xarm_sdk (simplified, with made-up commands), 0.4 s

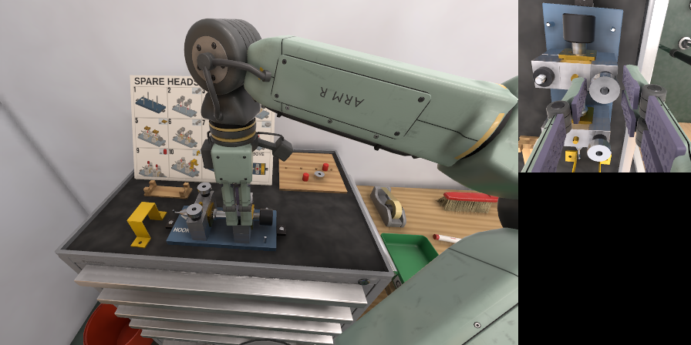R 495 59 1071, 0 0 -100, -100 -7 0, 35. Base. Camera 242 6 1347, 79 5 -61, 7 -100 0
arm.set_servo_cartesian([494.6, 58.7, 1070.7, 180.0, 0.0, -86.1])
arm.set_gripper_position(250)
base.move(0.0, 0.0, 0.0)

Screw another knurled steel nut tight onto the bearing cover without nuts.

arm.set_servo_cartesian([494.4, 59.0, 1072.4, 180.0, 0.1, -39.8])
base.move(-0.1, 0.1, 0.0)
